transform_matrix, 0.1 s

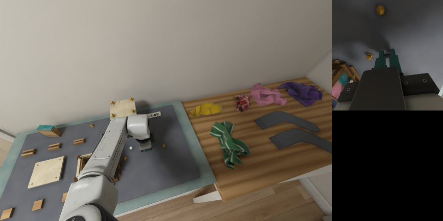R 776 208 44, 0 0 -100, -100 0 0, 13. Base. Camera 514 176 679, 58 -15 -80, -26 -97 0
matrix: 0.002 -1.000 -0.001 0.776 -1.000 -0.002 0.002 0.208 -0.002 0.001 -1.000 0.044; gripper: 0.013
base: 0.000 0.000 0.000

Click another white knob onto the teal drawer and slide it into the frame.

matrix: 0.003 -1.000 -0.004 0.776 -1.000 -0.003 0.000 0.208 0.000 0.004 -1.000 0.096; gripper: 0.000
